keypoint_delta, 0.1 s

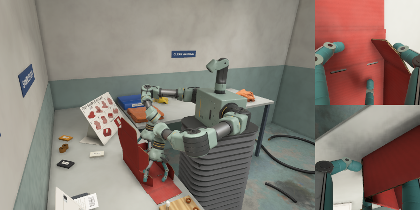R -79 681 1058, -25 96 -13, -50 -25 -83, 23, tips 0 -21 131, 17 10 130, -16 8 129. L -20 673 808, -21 91 -36, -45 -41 -79, 109, tips 0 64 147, 55 -26 145, -58 -26 146. Base. Camera 701, 0 33 94, 100 -2 0

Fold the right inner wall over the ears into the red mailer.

R504508502467488470491496509t500518489i481489486m516492488 L502513498494495496500502500t500499501i499495502m502493500 B500500500
